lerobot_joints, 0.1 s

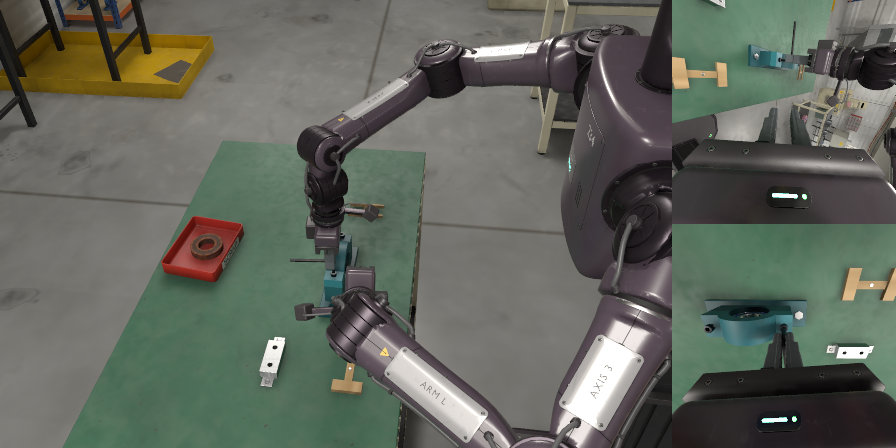R joints 74 24 -94 67 -74 -10 127, 551 -143 126, 1 0 -100, -8 100 0, 5. L joints 33 47 -44 105 -58 5 129, 461 39 242, 9 -81 -58, 4 -58 81, 18. Torso joints 912. Base. Camera 354 808 1076, 14 -74 -66, -99 -15 -4
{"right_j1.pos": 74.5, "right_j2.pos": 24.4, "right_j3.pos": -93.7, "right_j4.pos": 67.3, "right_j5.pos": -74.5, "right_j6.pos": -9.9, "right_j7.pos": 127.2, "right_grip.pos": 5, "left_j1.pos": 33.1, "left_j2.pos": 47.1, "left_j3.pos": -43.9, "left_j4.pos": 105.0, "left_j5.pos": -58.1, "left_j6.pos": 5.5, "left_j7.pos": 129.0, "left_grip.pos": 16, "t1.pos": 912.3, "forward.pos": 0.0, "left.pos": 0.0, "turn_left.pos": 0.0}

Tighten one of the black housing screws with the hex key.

{"right_j1.pos": 76.7, "right_j2.pos": 24.8, "right_j3.pos": -97.8, "right_j4.pos": 69.9, "right_j5.pos": -71.7, "right_j6.pos": -8.1, "right_j7.pos": 101.9, "right_grip.pos": 0, "left_j1.pos": 33.0, "left_j2.pos": 47.1, "left_j3.pos": -43.9, "left_j4.pos": 105.0, "left_j5.pos": -58.1, "left_j6.pos": 5.5, "left_j7.pos": 129.0, "left_grip.pos": 16, "t1.pos": 912.3, "forward.pos": 0.0, "left.pos": -0.2, "turn_left.pos": 0.0}
